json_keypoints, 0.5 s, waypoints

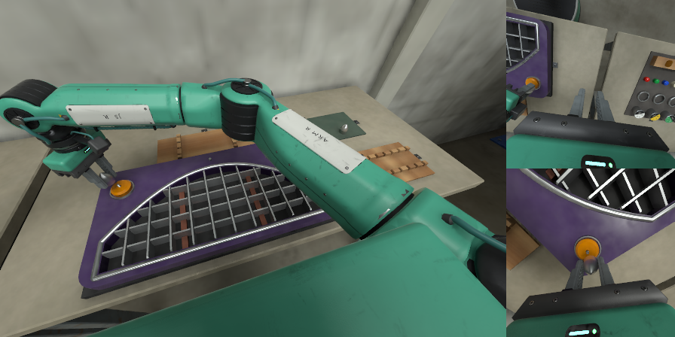R 519 263 949, -2 1 -100, -90 44 2, 27. L 413 484 1107, 0 0 -100, -1 100 0, 22. Base. Head -17 50. Camera 128 -18 1342, 61 -19 -77, -29 -96 0
{"right": {"points": [521.3, 261.9, 1068.9, 539.7, 252.6, 948.4, 497.3, 273.2, 949.5]}, "left": {"points": [412.8, 483.6, 1226.9, 413.0, 504.8, 1106.9, 413.3, 462.4, 1106.9]}, "base": [0.0, 0.0, 0.000], "head": [-0.296, 0.874]}

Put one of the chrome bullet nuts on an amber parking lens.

{"right": {"points": [518.8, 246.8, 1053.7, 532.9, 239.4, 933.3, 499.4, 255.6, 934.2]}, "left": {"points": [412.9, 483.4, 1226.9, 413.2, 504.6, 1106.9, 413.4, 462.3, 1106.9]}}
